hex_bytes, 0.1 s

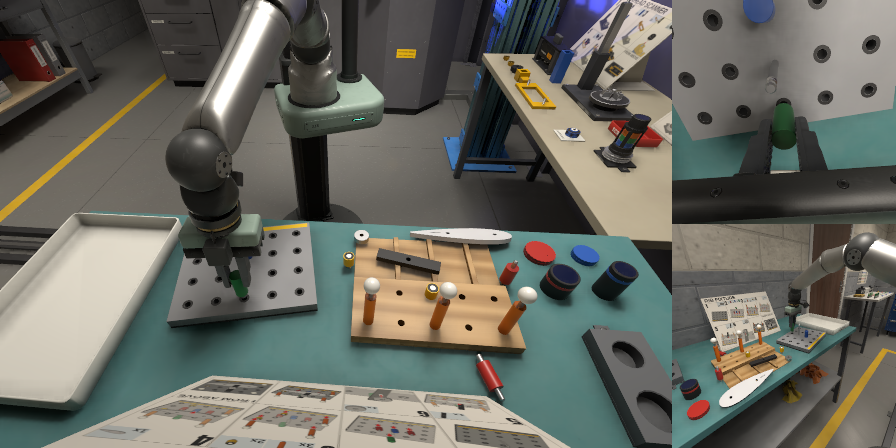R -174 455 333, 0 100 -9, 100 0 3, 21. Base. Camera 538, -1 70 71, 100 1 0

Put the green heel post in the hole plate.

8057FF828800800800FF3800800800
